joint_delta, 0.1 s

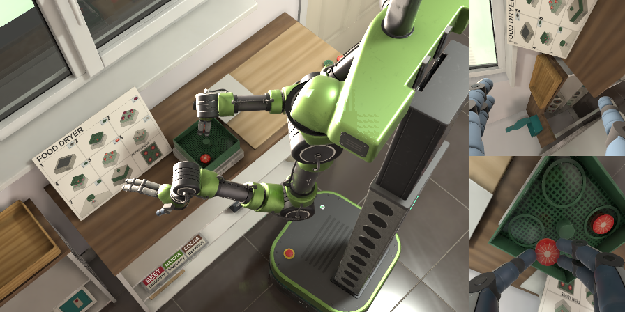R joints -42 27 68 -39 -91 -80, 557 115 156, 12 13 -98, -55 83 4, 24, tips 0 -21 145, 12 20 147, -12 20 146. L joints 39 -2 129 0 -109 -21, 467 489 320, 77 33 -54, -54 -9 -83, 126, tips 0 75 145, 12 -74 147, -12 -74 147. Torso joints 701. Camera -195 824 1763, 32 -37 -87, -80 -59 -5

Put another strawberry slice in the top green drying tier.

R482595331502558568485t500505499i500496499m500497499 L500500501500500500500
